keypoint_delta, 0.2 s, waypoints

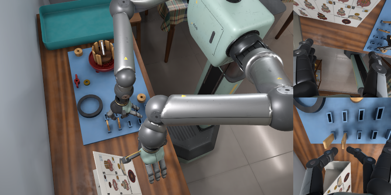R -90 1042 484, -15 99 -5, 95 15 28, 20, tips 0 -19 145, 23 101 131, 0 18 147, -23 102 129. L 42 836 233, 0 100 0, -40 0 92, 126, tips 0 76 145, 23 -74 147, 0 -74 147, -23 -74 147. Base. Camera 1183, 4 87 49, 100 -4 0

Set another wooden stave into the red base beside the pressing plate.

R499531501513503503488499496t500507499i500503497m500493499r500500501 L500500500500501499500500499 B500500500
